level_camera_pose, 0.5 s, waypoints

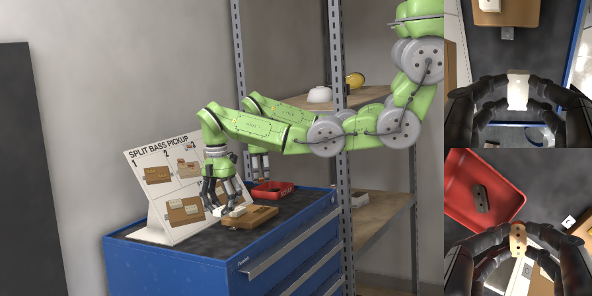R 92 443 1714, 0 100 0, 7 0 -100, 15, tips 18 -15 146, 18 16 146, -18 15 146, -18 -15 146. L -39 432 1385, 0 100 0, 81 0 -58, 22, tips 18 19 145, 18 -19 145, -18 -19 145, -18 19 145. Base. Camera 1484, -2 19 98, 100 9 0
R523611679500600500507500400015t500500500i500500500m500500500r500500500 L490608596500600500581500442022t500500500i500500500m500500500r500500500 B500500500

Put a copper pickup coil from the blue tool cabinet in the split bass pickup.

R521611649500600500566500425000t500513495i500480492m500482493r500517493 L490608596500600500581500442007t500476489i500539478m500538479r500461477
